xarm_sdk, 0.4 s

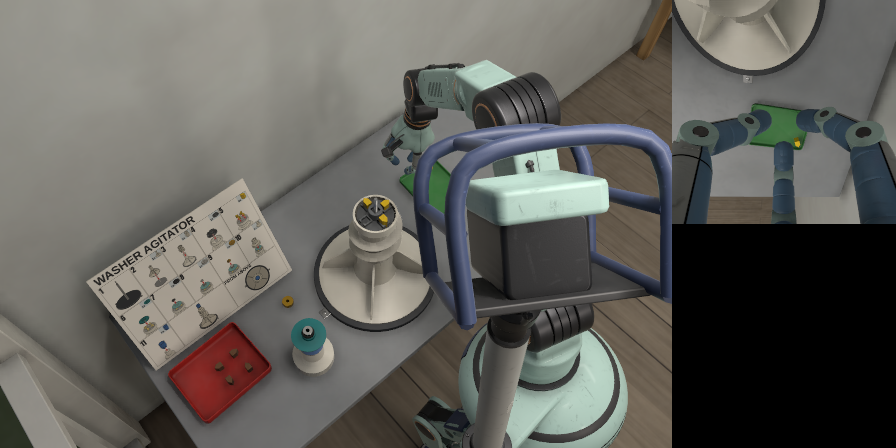R 447 -143 278, 8 9 -99, 89 -46 3, 25, tips 0 -21 147, 18 10 147, -18 10 147. Base. Camera -125 540 1463, 41 -33 -85, -69 -73 -5
arm.set_servo_cartesian([447.1, -143.2, 277.8, 178.2, -6.5, 63.0])
arm.set_gripper_position(149)
arm.move_thumb(0.0, -20.6, 146.6)
arm.move_index(17.9, 10.2, 146.6)
arm.move_middle(-17.7, 9.9, 146.5)
base.move(0.0, 0.0, 0.0)

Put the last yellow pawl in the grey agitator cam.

arm.set_servo_cartesian([476.1, -225.2, 197.2, 176.2, -4.0, 68.9])
arm.set_gripper_position(151)
arm.move_thumb(0.0, -20.1, 146.5)
arm.move_index(18.2, 10.3, 146.7)
arm.move_middle(-18.0, 10.1, 146.6)
